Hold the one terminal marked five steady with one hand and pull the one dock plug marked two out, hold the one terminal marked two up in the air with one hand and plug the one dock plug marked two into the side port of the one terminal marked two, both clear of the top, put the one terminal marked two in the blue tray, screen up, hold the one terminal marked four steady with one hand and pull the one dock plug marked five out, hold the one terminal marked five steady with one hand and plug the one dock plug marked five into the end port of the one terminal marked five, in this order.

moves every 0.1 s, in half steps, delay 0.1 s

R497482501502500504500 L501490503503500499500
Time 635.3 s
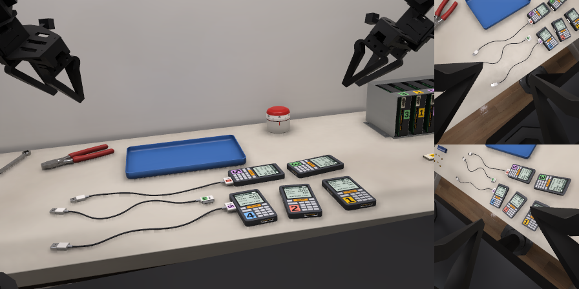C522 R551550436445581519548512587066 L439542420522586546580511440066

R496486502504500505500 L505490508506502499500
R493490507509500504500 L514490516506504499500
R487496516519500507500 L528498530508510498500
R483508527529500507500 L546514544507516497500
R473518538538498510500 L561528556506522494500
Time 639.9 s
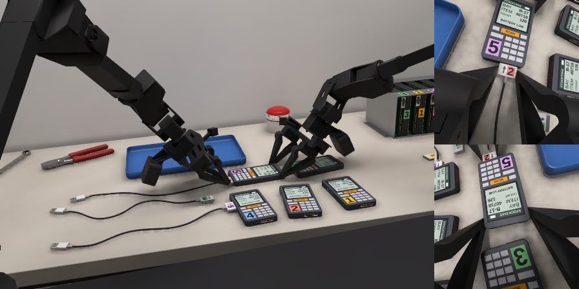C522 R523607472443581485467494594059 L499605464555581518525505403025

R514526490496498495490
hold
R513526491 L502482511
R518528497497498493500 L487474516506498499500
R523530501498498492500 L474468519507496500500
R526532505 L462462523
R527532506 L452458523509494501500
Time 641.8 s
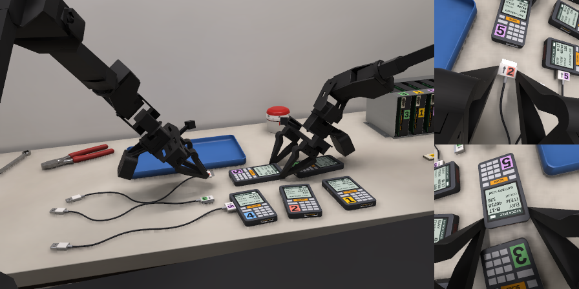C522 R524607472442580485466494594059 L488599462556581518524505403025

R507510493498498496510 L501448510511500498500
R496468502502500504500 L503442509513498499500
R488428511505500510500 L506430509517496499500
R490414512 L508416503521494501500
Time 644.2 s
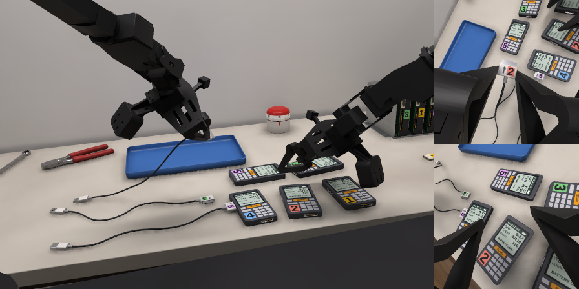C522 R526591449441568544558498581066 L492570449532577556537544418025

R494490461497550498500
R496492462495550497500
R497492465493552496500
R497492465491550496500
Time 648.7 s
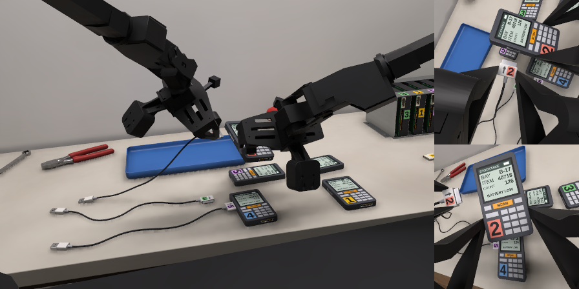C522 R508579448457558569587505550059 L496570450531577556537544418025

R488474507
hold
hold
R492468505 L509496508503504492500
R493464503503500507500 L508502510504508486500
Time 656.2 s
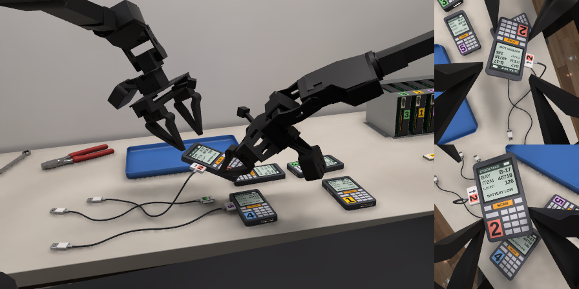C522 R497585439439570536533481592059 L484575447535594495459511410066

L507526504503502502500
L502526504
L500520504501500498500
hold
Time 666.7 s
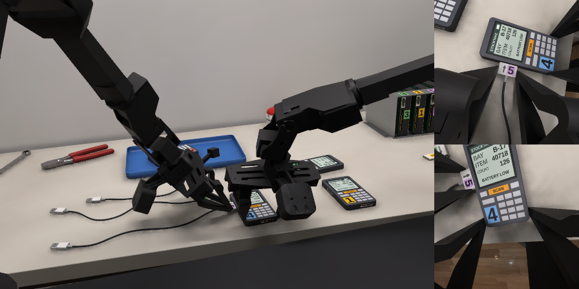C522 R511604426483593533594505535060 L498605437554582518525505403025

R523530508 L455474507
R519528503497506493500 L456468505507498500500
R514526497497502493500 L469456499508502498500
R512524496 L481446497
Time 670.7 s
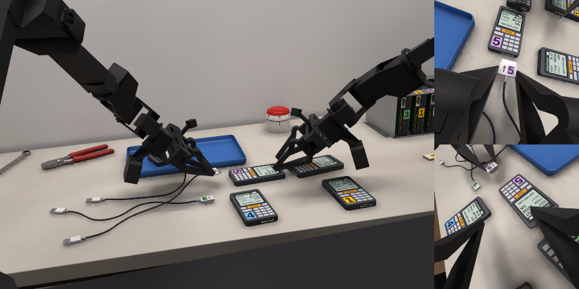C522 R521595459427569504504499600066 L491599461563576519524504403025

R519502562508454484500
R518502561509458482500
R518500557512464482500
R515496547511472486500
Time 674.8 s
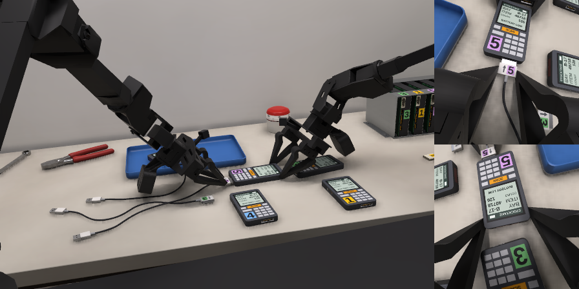C522 R524607472443581486467494594059 L497605463563575519524505403025

R483512463496496500500 L552476500506506494500
R472506451494494501500 L565470495504508493500
R468504446 L569470492
R468506446 L565468492
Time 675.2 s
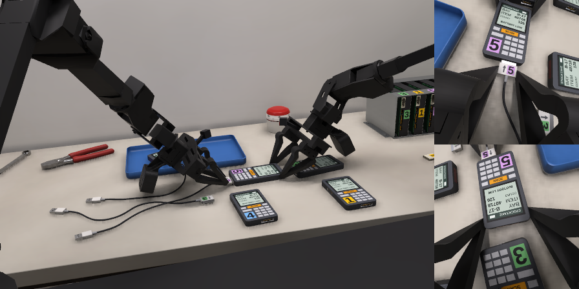C522 R524607472443581486468494594059 L498605464563575519524505403025

R485514464496496500500 L536466499506504494500
R502522482496498495500 L511464509508500495500
R512528493497498493500 L497462515509498497500
R517530499 L491458518
R515530495 L495456518
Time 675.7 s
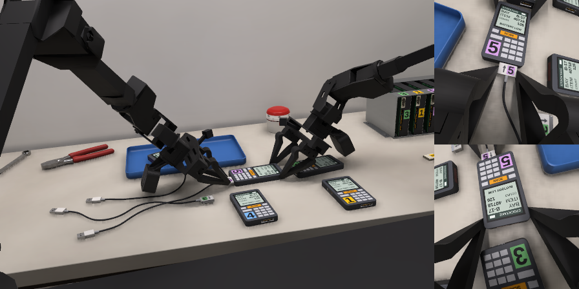C522 R524607472443581486467494594059 L499605464563575519524505403025

R512528493 L499454516
R510528492 L501454517
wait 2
R499480502502500501510 L501450517509500497513
R489440510505500508500 L501444517
R489422514506502509500 L500436514
R494408517507502512500 L496426514510500495500
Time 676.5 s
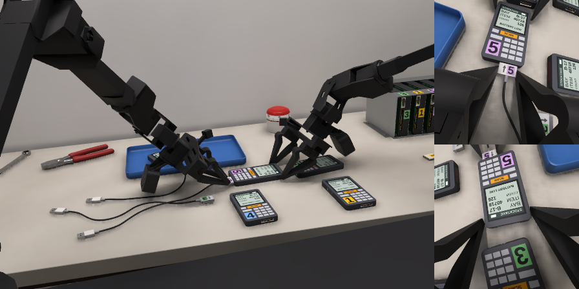C522 R524607471444581485467494594066 L498605464563575519524505403025

R503388518507500514500 L486406510511500490500
R516372520504500519500 L472388506511500486500
R535362520501498524500 L455374500513500480500
R552356522498500532500 L439366494513500473500
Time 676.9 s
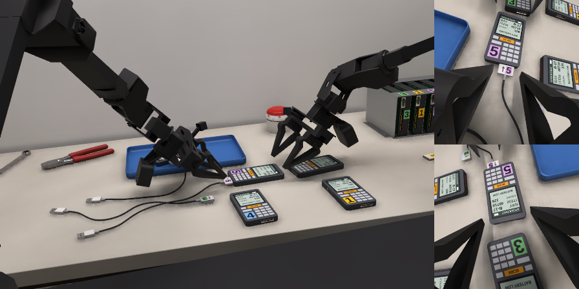C522 R526600472441579485467494594066 L496599463565573519523505403038

R561354523496500536500 L434366491512500470500
R564360522496500536500 L435370489513500468500
R553376517498502532500 L446386491513498473500
R539396513500502526500 L460404496513498480500
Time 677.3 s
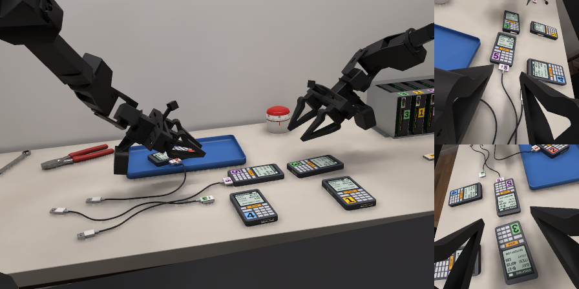C522 R536587475431570480467493594066 L486586460575563520523504403038

R521418509 L477426499
L489440502510500492500
R501442506505500510500
L500454504
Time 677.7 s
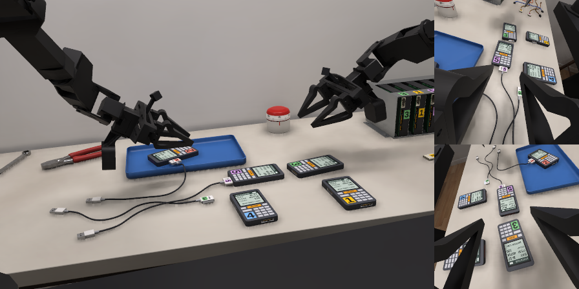C522 R540582475427565479468494595066 L482581459578558522524504403038

hold
R497446505
hold
hold
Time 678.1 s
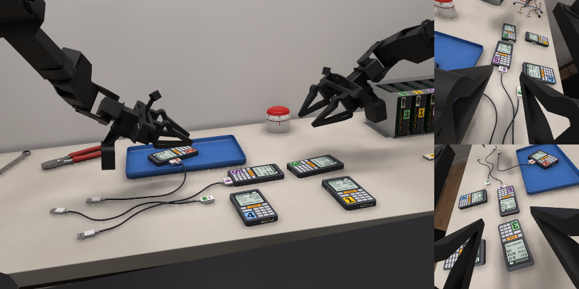C522 R540582475426564479468494595066 L482581459579558522524504403038

hold
hold
hold
hold
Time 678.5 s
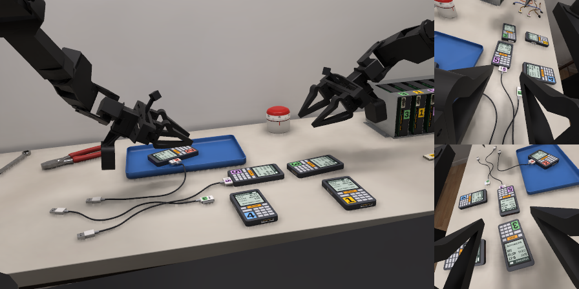C522 R540582475426564479468494595066 L482581459579558522524504403038

hold
hold
hold
hold
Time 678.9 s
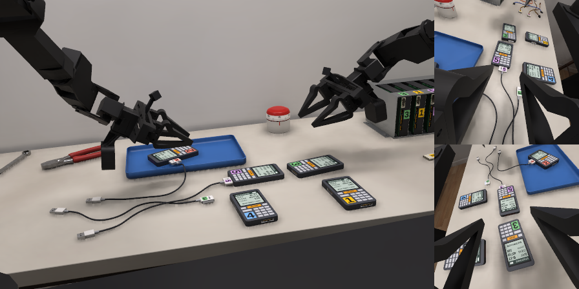C522 R540582475426564479468494595066 L482581459579558522524503403038

done
